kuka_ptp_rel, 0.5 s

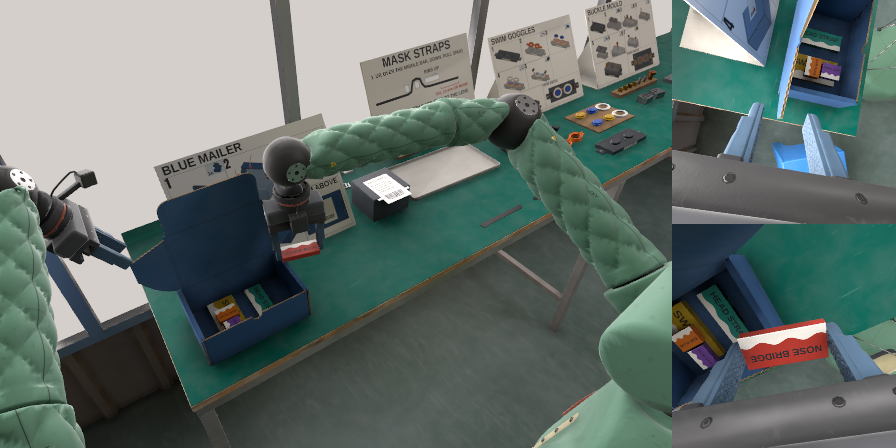R joints 119 9 -93 88 -61 93 -81, 679 197 146, 0 -1 -100, -34 -94 1, 77. L joints -49 124 67 71 138 -101 -75, 800 498 228, -5 -51 -86, -100 10 0, 40. Torso joints 303. Base. Camera 78 538 782, 62 -45 -64, -62 -79 -4

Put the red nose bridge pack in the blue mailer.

R: PTP_REL {A1 -2.67, A2 -8.62, A3 1.51, A4 -7.27, A5 -2.60, A6 0.33, A7 -10.78}
R: GRIP(67.7)
L: PTP_REL {A1 0.07, A2 0.06, A3 0.01, A4 0.12, A5 -0.02, A6 0.04, A7 0.15}
